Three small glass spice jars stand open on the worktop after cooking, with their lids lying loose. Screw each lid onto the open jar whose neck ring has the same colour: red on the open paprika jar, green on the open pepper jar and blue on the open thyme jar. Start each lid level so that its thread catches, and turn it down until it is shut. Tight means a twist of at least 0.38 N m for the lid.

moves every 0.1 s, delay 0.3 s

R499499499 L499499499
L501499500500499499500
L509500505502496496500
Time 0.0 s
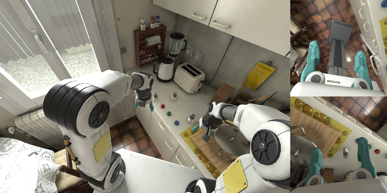C549 R575650316500600500403500526072e555546261 L500636345500600500597500475072e471546283

L522501513504490491500
L538501524506482485500
L553500535507473478500
L566497546507464472500
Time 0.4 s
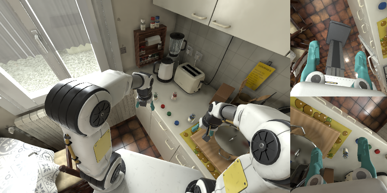C549 R575650317500600500403500526072e556546261 L504637348505600503598495480072e472547284

L573493556505456465500
L575489565503448459500
R500499498 L569486574499439453500
L557485579494432449500
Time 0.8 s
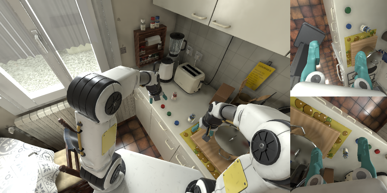C549 R575650316500600500403500526072e555546261 L528636366535592520589461524072e477550295

L538490582489426444500
L515501578484422442500e513539542
L492516568478417440500
L476529550474416439500
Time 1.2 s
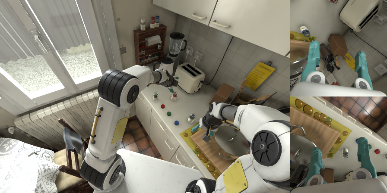C549 R575650316500600500403500526072e555546260 L551632396553563557502433574072e485561310

L464541531470416438500
L463547511468416437500e498540527
L468547494466418438500e493535522
L477540482465422442500e489530519
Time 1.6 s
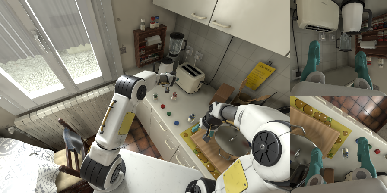C549 R575650316500600500403500526072e555546260 L546641417523556580407489535072e489573320

L488529477466430449500e487524515
L496519475467437455500e484520513
L502509477469446462500
L505502481472456470500
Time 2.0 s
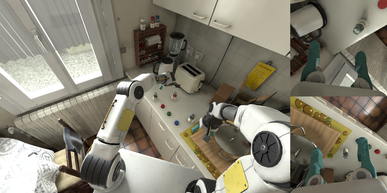C549 R575650316500600500403500526072e555546260 L535659413502585552464549421072e485588330

L506497485476465476500
L505495489482475483500
L502495493489485490500
L501496496495494495500
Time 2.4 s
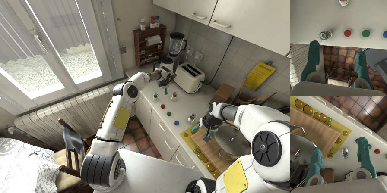C549 R575650316500600500403500526072e555546260 L537662406516596525533518407072e481593333

hold
hold
L499500498500500500500
hold
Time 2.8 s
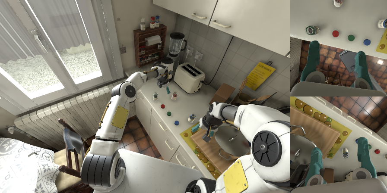C549 R575650316500600500403500526072e555546260 L538660404525596515551500414072e479595334

R499500500 L499499499
R499501505502501500500
R498503517506503499500
R496505532510507499500
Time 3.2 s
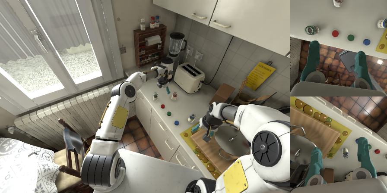C549 R575650316500600500403500526072e555546260 L538661404525596515551500414072e478595334

R492508549515510500500
R487510563520513502500e509510531
R481510576525517506500e513514535
R475508586529521511500e517519538
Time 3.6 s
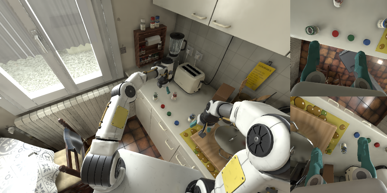C549 R574653328501599512406497534072e556548267 L538660404525596515551500414072e479595335

R468504594533526517500e519525542 L500499498
R465497597536532525500
R465487596538538534500
R474478589538544543500e532543537
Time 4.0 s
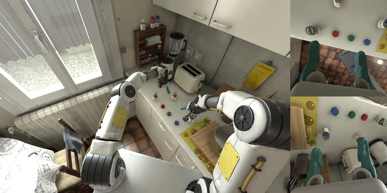C549 R566656356498591541417476550072e560552277 L538660404525596515551500414072e478595334

R488471578536548552500e535549532
R503472565533547560500e536553527
R517479548527542563500e535554520
R523489534522533561500e531552514
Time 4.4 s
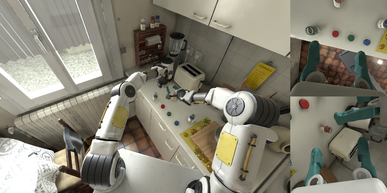C549 R554650397498553584487416553072e572571296 L538661404525596515551500414072e479594334

R523499523518523556500e527548508
R520507516514514549500e522542504
R516512511510509543500e517538503
R512515507507505537500e514533500
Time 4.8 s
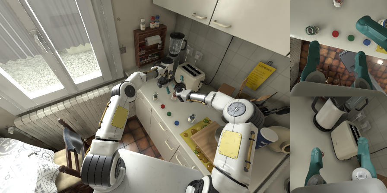C549 R560645412509530595565426518072e581585301 L538660404525596515551500414072e478594334

R509516503505503531500e512529498
R507515501503501525500e509524498
R505513500502501520500e506521499
R504510499501501514500e503515500
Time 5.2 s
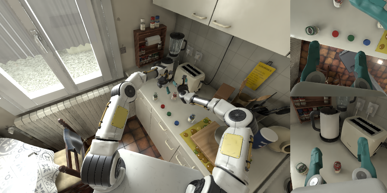C549 R566652417505522597597477500072e589602302 L538661404525596515551500414072e478594334

R502506498501500509500e502509499
R501501499
R500500499500500501500
hold
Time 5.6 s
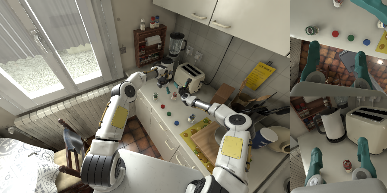C549 R568657417501521598600499499072e591608301 L538661404525596515551500414072e478594334

hold
hold
hold
hold
R499497498
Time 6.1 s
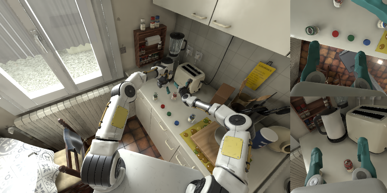C549 R568657417501521598600500499072e591608301 L538660404525596515551500414072e478594334

R499497497
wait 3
R499500499
R499503499e499507501 L499503498e501508501
R499508499e499512501 L499509498e501514501
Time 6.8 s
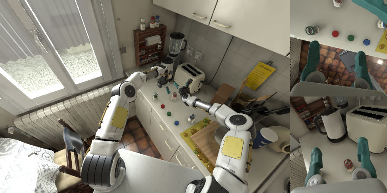C549 R568656417501521598600500499072e592607301 L538660404525596515551500414072e478594334

R500515499e499518501 L499516498e502521501
R499520499e499523501 L499520499e502525501
R499526499e499528501 L499526499e502528501
R500528499e499530501 L499528499e502528501
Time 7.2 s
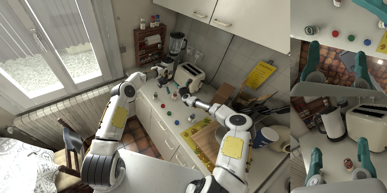C549 R568656417501521598600500499072e592608301 L538661404525596515551500414072e478595334

R500526498e499528501 L499526498e502527501
R499522498e499525501 L500522498e502526500
R499520498e499523501 L499520498e502526500
R499521499e498524501 L499521498e502526500
